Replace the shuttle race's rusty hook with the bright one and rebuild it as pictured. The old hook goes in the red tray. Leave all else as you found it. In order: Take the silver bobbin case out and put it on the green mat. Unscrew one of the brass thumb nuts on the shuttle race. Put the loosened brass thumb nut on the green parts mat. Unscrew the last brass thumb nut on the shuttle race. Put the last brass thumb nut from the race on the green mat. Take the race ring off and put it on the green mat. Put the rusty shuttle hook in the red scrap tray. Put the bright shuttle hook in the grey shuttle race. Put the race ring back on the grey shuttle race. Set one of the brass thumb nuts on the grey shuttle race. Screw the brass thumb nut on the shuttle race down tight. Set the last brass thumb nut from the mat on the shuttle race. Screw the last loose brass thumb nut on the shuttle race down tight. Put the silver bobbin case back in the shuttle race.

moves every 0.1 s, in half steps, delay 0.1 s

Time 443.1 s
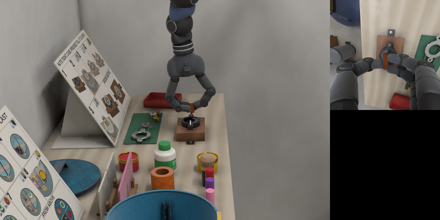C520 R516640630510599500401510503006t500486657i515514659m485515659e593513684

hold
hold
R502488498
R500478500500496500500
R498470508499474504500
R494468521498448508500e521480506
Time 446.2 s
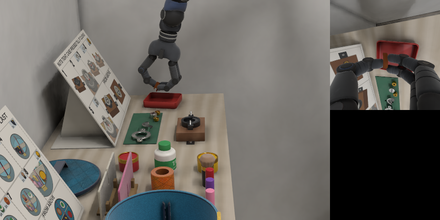C520 R487645700475597506593526475006t500486657i515514659m485515659e612521699

R503532496e495556515
R502530498e495552513
R502524498e494542509
R501516496e496536507
R501508496e497528505
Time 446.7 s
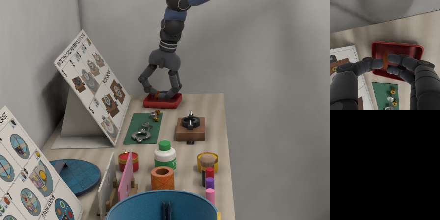C520 R488653700475597506593526475006t500486657i515514659m485515659e612532702

R502504498500498500500t500503499i500497499m500497499e499526506
Rt500501500i500499500m500499500
R502498498t500499500i500501500m500501500
Rt500498500i500502500m500502500
Rt500498500i500502499m500502499
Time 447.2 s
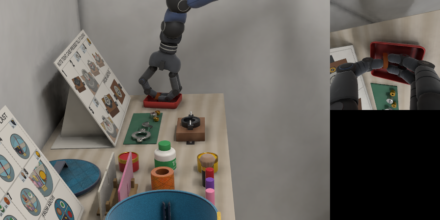C520 R488655700475597506594526476008t500485658i515516660m485516660e613536703

hold
Rt500499500
Rt500499500
hold
hold
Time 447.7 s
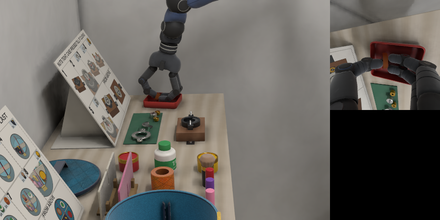C520 R488655700475597506594526476011t500483657i515517659m485517659e613536703

hold
hold
R500494498t500499500
Rt500498501i500500501m500500501
hold
hold
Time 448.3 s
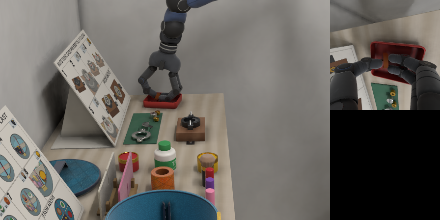C520 R487654700475597506594526476012t500482658i515517659m485518659e613536703

hold
hold
R503478496e500510502
R501460496502500500500t500496500i500504500m500504500e507514506
R502454492505500503500e513508507
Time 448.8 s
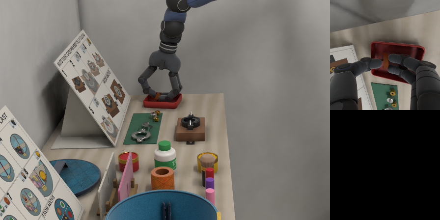C520 R487653700475597506594526476013t500481658i515517660m485518660e613536704

R502458482509498508500t500496500i500504500
R497462456514496513500e516510510
R494464433517496518500e511516508
R491474416515496515500
R487482405510496510500
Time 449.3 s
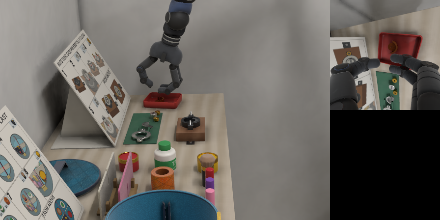C520 R486643692466593514591537481022t500477658i515522660m485521660e618537706

R485490399504496501500
R486496401499496494500
R486500401494494489500e434486464
R486506403493494486500e431486459
R483514405490494480500e420492451
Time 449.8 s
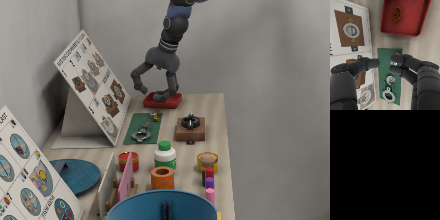C520 R482641667465592516592537486022t500477658i515522660m485521660e606534700

R484524409486494470500e410502442
R486532432485494466500e409500436
R491536455487494465500e414498433
R495528476490496469500
R498516491492498478500
